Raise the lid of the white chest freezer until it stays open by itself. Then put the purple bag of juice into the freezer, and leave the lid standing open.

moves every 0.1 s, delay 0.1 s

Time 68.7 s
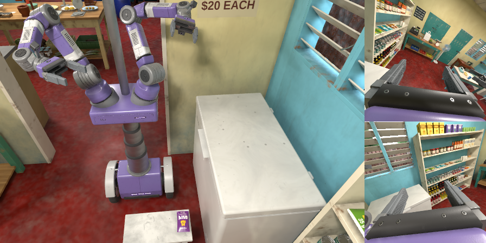C542 R400612432593508464464496407094e337591526 L500600493500517402405470495094e429604570

hold
L504508496503500499500
L510521491507499496500
L516535485511499494500
L521544482514498493500
L524548481515497493500
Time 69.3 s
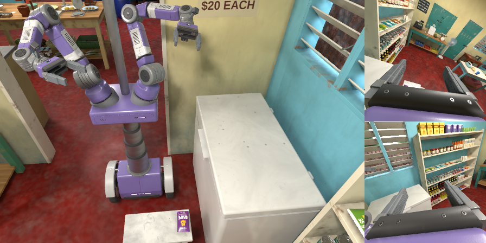C542 R400612432593508464464496407094e337591526 L505611488503529404403477490094e431601568

L525549483515497493500
L525550484515497493500
L525550485515497493500
L525550486515496493500
L525550486515496493500
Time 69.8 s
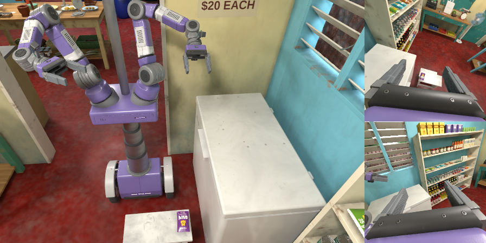C542 R400612432593508464464496407094e337591526 L518638479513553416402494481094e442593560

L524550487515495493500
L523550488514495493500
L522551490514495493500
L521552490514495492500
L519552490514495492500
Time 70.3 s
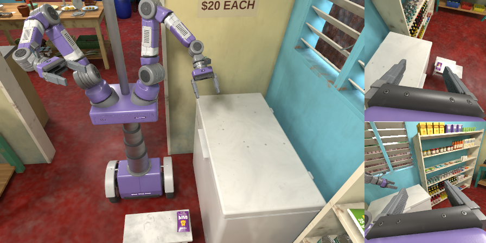C542 R400612432593508464464496407094e337591526 L532669472529572437405516474094e463587545

L517552491515494492500
L515553492515494492500
L514553493515494491500
L511554494515494490500
L508554496515493490500
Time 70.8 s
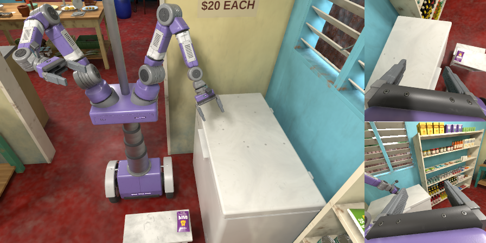C542 R400612432593508464464496407094e337591526 L539695468545580460411536473094e483589531

L504553496515494490500
L501552497515494490500
L497551499515494490500
L493550500515494490500
L489548500515495489500
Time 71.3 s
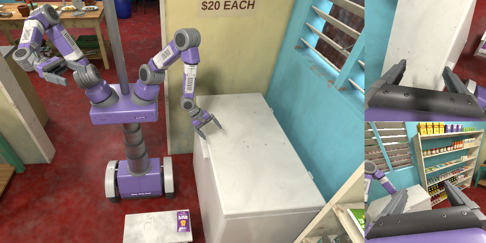C542 R400612432593508464464496407094e337591526 L540724466563577489423559477094e503605498

L485547502515495489500
L481546503515495489500
L478545504514495489500
L476540505513496490500e484562458
L476533505511497492500
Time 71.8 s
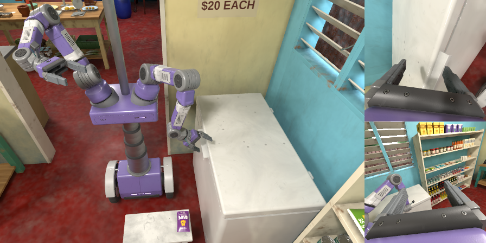C542 R400612432593508464464496407094e337591526 L530749468577562514439579490094e503637465

L483521504508498495500
L493509502
hold
L500500500
L500500500
L505504501
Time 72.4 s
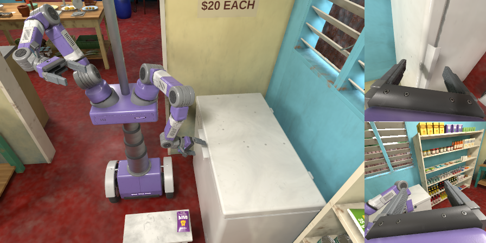C542 R400612432593508464464496407094e337591526 L525757469581555522445583496094e497652456

L514510503
L519513505
L520514506500500499500
L519513506
L517512505
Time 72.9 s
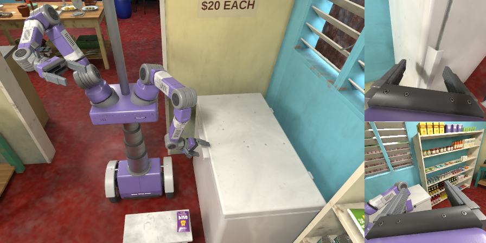C542 R400612432593508464464496407094e337591526 L532762471581554522445584496094e500657457

L515511504
L514510504
L510502503
L504493502
L501485500500499501500
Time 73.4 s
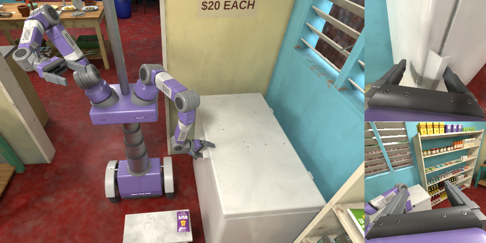C542 R400612432593508464464496407094e337591526 L540767473581554522446584496094e504661459

L501480499
L503470500501498501500
L505456500502498501500
L508447500502498500500
L510446500502498500500
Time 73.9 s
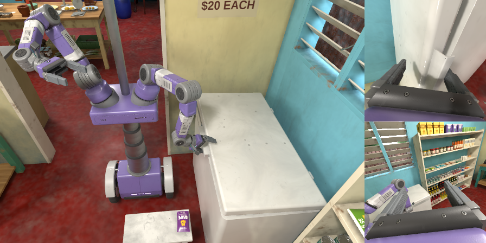C542 R400612432593508464464496407094e337591526 L540754474579556525443582495094e504647462

L513446500501497500500
L515445500501498499500
L518445500501498499500e497455532
L520446501501498498500e496459534
L522447501501499498500
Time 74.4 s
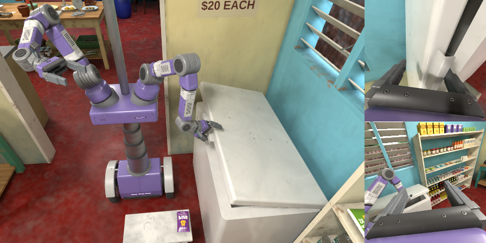C542 R399612432593508464464496407094e337591526 L546726474577557529441581495094e503620476

L523448501501499498500
L526448502501499497500
L528449502
L530449502500500496500
L531451502500500496500
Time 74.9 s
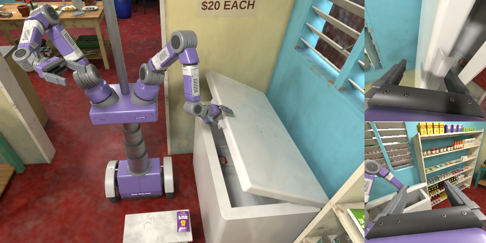C542 R399612432593508464464496407094e337591526 L557700475577556532443582495094e499603494

L533452502500500496500
L535453502500501496500
L537454502500501495500
L538456503500501495500
L540457503500501494500
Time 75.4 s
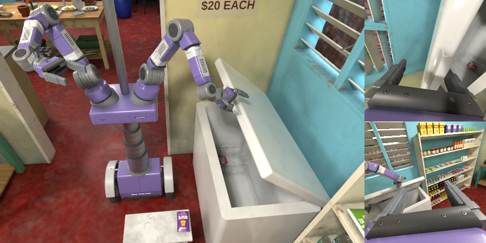C542 R399612432593508464464496407094e337591526 L573675476580551531447585496094e496597506

L542459503499502494500
L543460503499503494500
L544462504499502493500
L545464504500502493500
L546466504500503493500
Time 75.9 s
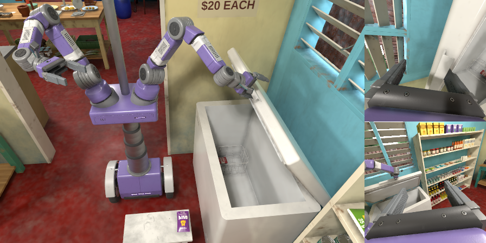C542 R399612432593508464464496407094e337591526 L595654478585544528455589496094e497597509

L547467505499504493500
L547470505499504493500
L547472505500504492500
L548473505500505492500
L549475506499505491500
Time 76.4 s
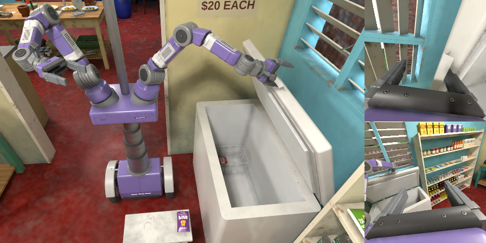C542 R399612432593508464464496407094e337591526 L620638480592534522466594497094e503602505

L549478506499505491500
L543483505500505492500
L534488504500504493500
L512493501500503495500
L485496497
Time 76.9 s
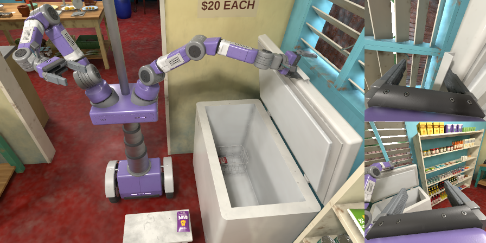C542 R400612432593508464464496407094e337591526 L644628482597520514480598498094e517617501

L465495494
L457493494
L468495496
L486499498
hold
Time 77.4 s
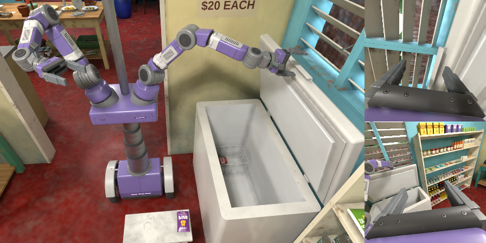C542 R399612432593508464464496407094e338591526 L629624480598518512482598499094e505604505

L501502499
hold
L493508497499501501500
L485521493497502502500
L477533488496503504500
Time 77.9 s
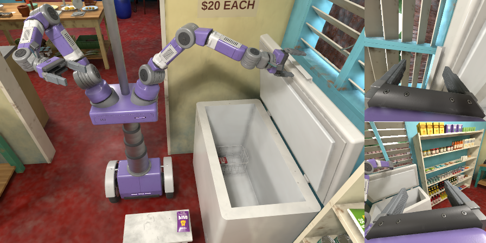C542 R399612432593508464464496407094e337591526 L628626479598519512481598498094e504603505

L472541486495503505500
L469545484495504505500
L468546484495504505500
L468546485494504506500
L468546485494504507500
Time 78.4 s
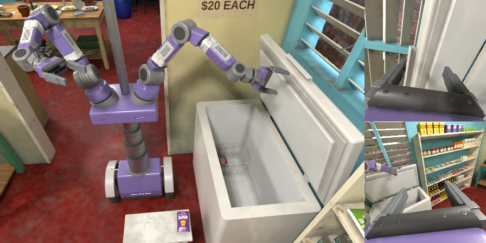C542 R400612432593508464464496407094e337591526 L612648472596527503473596491094e500599508

L468545484494505507500
L468545485493504507500
L468546485493504507500
L468547485494505507500
L468546486494505508500
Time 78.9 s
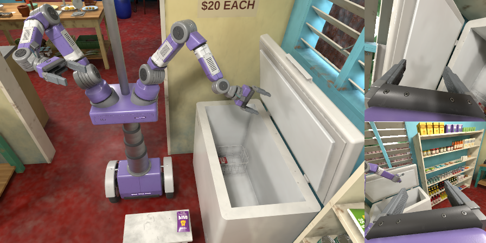C542 R400612432593508464464496407094e337591526 L594672464592539491460590483094e500599507

L467545485493504509500
L467546485493504509500
L467546485493505509500
L467545485493505509500
L466545485493505510500
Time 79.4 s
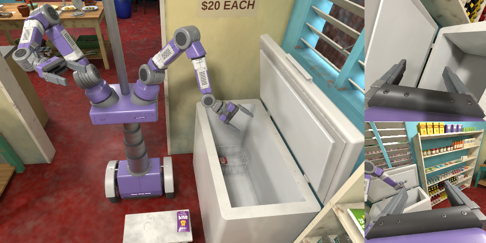C542 R400612432593508464464496407094e337591526 L574700455582552476443579476094e505606499

L465545486493506511500
L464545485493506511500
L464544485493506512500
L464544485493506512500
L464543484493506513500
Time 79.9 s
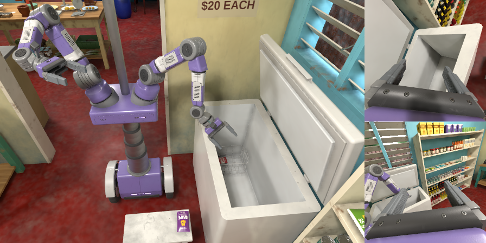C542 R400612432593508464464496407094e337591526 L557722448569562463428564474094e511614493

L463543484493507513500
L462542484493507513500
L460541484493507513500
L460540483493508514500
L460539482494508514500
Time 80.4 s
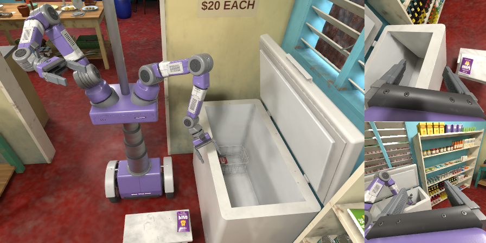C542 R400612432593508464464496407094e337591526 L536745440547571447412541477094e520632488

L459538482494508513500
L458537481494509513500
L458536481495509513500
L458535481495509513500
L461531482495508512500
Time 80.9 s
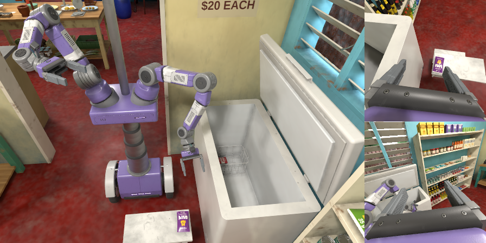C542 R400612432593508464464496407094e337591526 L513766430519573434402515488094e526654485

L467526485496507509500
L478517490497505506500
L491507496
hold
hold
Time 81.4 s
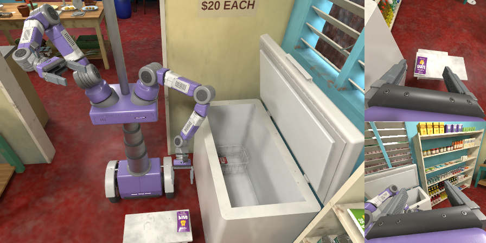C542 R400612432593508464464496407094e337591526 L499778423501570429400500498094e527671485

hold
R500502500 L500501500
R500506500e500505500 L500505500e499504497
R500511500e500512500 L500511500e499510497
R500516500e500518500 L500517500e500516499
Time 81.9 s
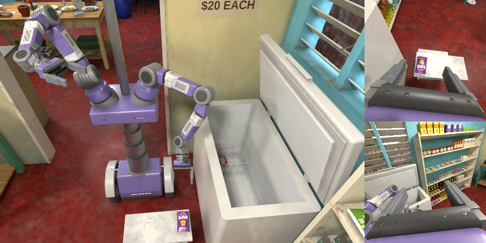C542 R400614432593508464464496407094e337592526 L499779423501570429400500498094e526671485

R500520500e500520500 L500521500e500521500
R500525500e500520499 L500525500e500525500
R500525500e500520499 L500524500e500524500
R500522500e500520499 L500521500e500521500
R500520500e500520500 L500520500e500520500
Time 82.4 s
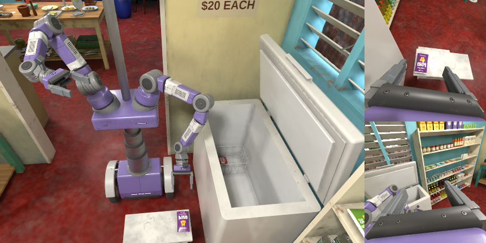C542 R400626432593508464464496407094e337602526 L499792423501570429400500498094e526683485

R500520500e500520500 L500520500e500520500
R500519500e500520500 L500519500e500519500
R500520500e500520500 L500520500e500519500
R500519500e500520500 L500519500e500519500
R500520500e500520500 L500520500e500520500
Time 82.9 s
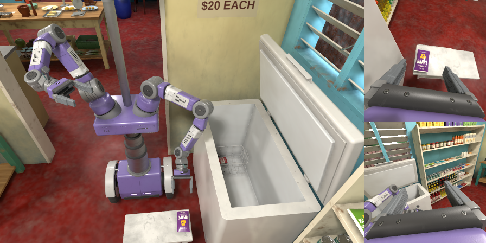C542 R400637432593508464464496407094e337613526 L499803423501570429400500498094e526694485

R500520500e500520500 L500520500e500520500
R500519500e500520500 L500519500e500519500
R500519500e500520500 L500519500e500518500
R500520500e500520500 L500520500e500520500
R500521500e500520500 L500521500e500521500
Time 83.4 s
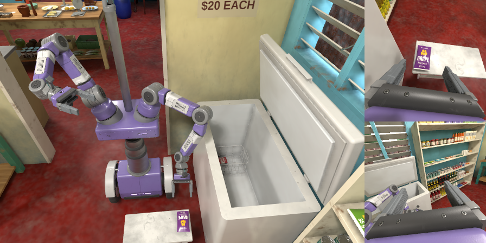C542 R400648432593508464464496407094e337624526 L499814423501570429400500498094e526705485

R500520500e500520500 L500520500e500519501
R500518500e500520500 L500518500e500518500
R500518500e500520500 L500518500e500518500
R500516500e500520501 L500516500e500516500
R500512500e500518501 L500512500e501512500
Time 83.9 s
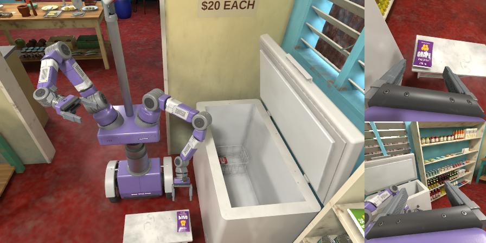C542 R400658432593508464464496407094e337635526 L499824423501570429400500498094e526715485

R500506500e500510501 L500506500e500506500
Le500502500
hold
hold
hold
L500502499
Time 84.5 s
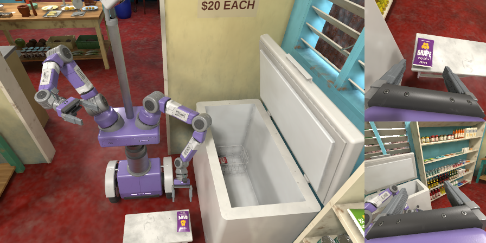C542 R400660432593508464464496407094e337640526 L499826423501570429400500498094e526719485

L501509493
L502517487
L502523483
L502525481501500500500
L502522483
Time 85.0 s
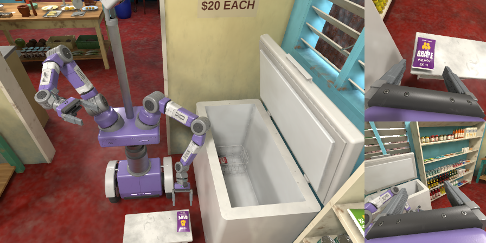C542 R400661432593508464464496407094e337640526 L499833418501570429400500498094e524725483

L501518486
L501515489
L500512490
L500510491
L500509492
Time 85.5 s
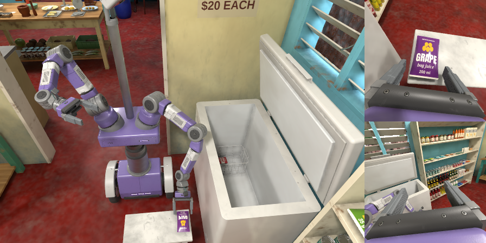C542 R400661432593508464464496407094e337640526 L500842411501571429400500498094e520734480

L500506496
hold
hold
L500500500500500500497
hold
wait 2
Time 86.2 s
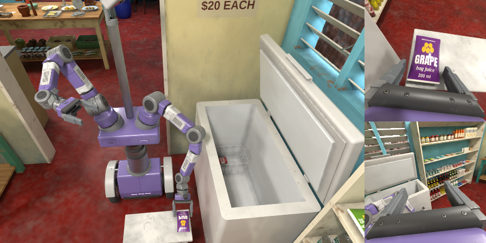C542 R400661432593508464464496407094e337640526 L500845408501570429400500498094e519737479

L500501500500500500497
hold
L500500500500500500497
hold
L500500500500500500497
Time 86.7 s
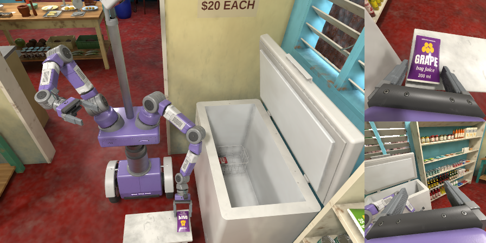C542 R400661432593508464464496407094e337640526 L500845408501570429400500498085e519737479

hold
L500500500500500500497
hold
L500500500500500500497
hold
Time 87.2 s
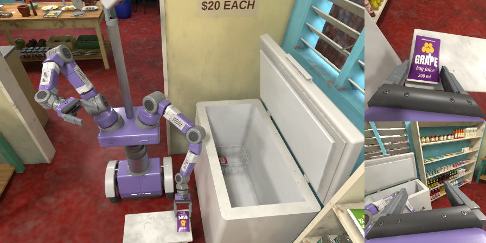C542 R400661432593508464464496407094e337640526 L500845408501570429400500498079e519737479

L500500500500500500497
hold
L500500500500500500497
hold
L500500500500500500497
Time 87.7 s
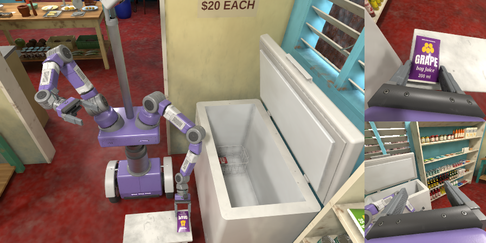C542 R400661432593508464464496407094e337640526 L500845408501570429400500498070e519737479

hold
L500500500500500500497
hold
L500500500500500500497
hold
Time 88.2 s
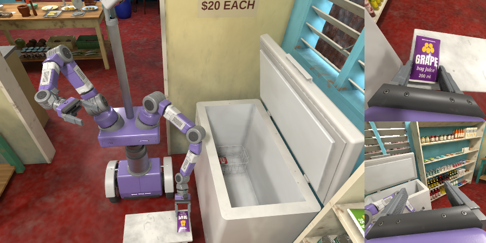C542 R400661432593508464464496407094e337640526 L500845408501570429400500498065e519737479

L500500500500500501497
hold
L500500500500500500497
hold
L500501500500500500497
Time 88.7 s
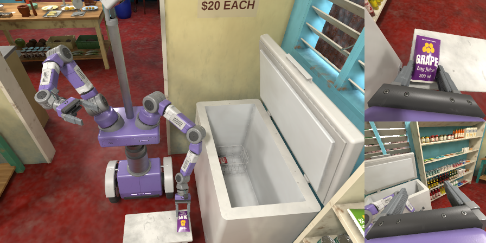C542 R400661432593508464464496407094e337640526 L500845408501570429400500498059e519737479

hold
L500500500500500500497
hold
L500501500500500500497
hold
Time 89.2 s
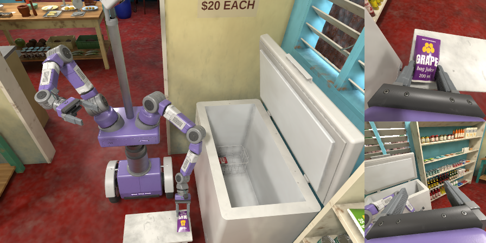C542 R400661432593508464464496407094e337640526 L500845409501570429400500498055e519737479

L500500500500500500497
hold
L500501500500500500497
hold
L500501500500500500497
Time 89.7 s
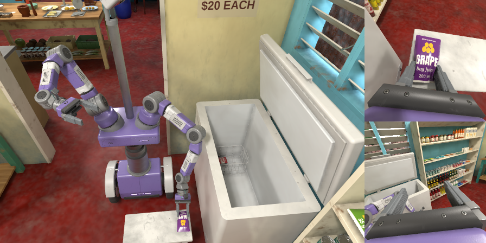C542 R400661432593508464464496407094e337640526 L500845409501570429400499498049e519737480

hold
L500501500500500500497
hold
L500501500500500499497
hold
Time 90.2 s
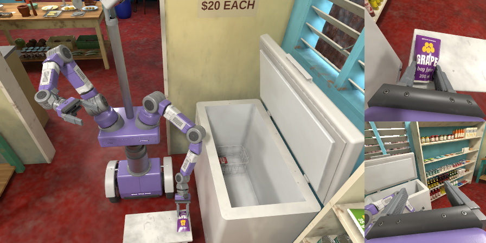C542 R400661432593508464464496407094e337640526 L500845409501570429400499498045e519738480

L500501500501500500497
hold
L501501500500500500497
hold
L500501500500500500497
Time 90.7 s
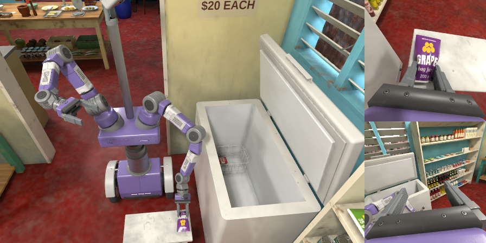C542 R400661432593508464464496407094e337640526 L500845408501570429400500498042e519737479

hold
L500499500500500500497
L501489500e501487495
L501477500500500499497e503476493
L501461498500500499500
